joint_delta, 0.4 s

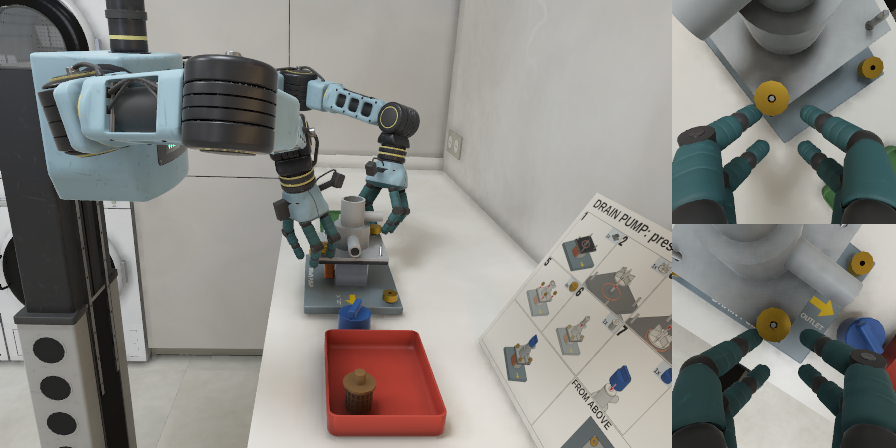R joints 102 43 -110 132 75 -66 146, 377 -76 107, 21 16 -96, 58 -81 0, 31, tips 19 -26 132, 19 21 131, -19 21 131, -19 -21 131. L joints 89 29 -97 78 106 -79 11, 512 86 106, -15 -22 -96, -81 59 -1, 32, tips 19 21 132, 19 -27 132, -19 -22 131, -19 21 131. Torso joints 803. Base. Camera 377 -920 463, 4 94 -34, 100 -3 4

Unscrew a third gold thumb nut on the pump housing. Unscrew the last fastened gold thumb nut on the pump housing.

R506498495479534530364495t499505500i500500500m500500500r500500500 L489375513324496406195494t500500500i500506498m500500500r500500500 T499 B500500500
